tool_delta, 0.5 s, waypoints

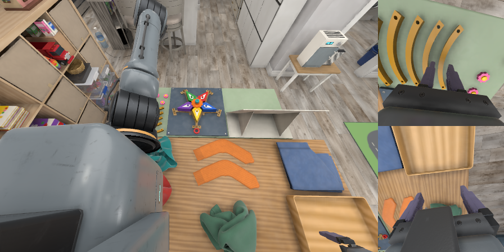R 478 561 -188, 14 99 3, 5 2 -100, 94. L -282 735 525, 0 100 0, 2 0 100, 30. Base. Head 86 63. Camera 782, 0 89 45, 100 0 0

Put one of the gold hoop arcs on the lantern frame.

R500500500 L501500532
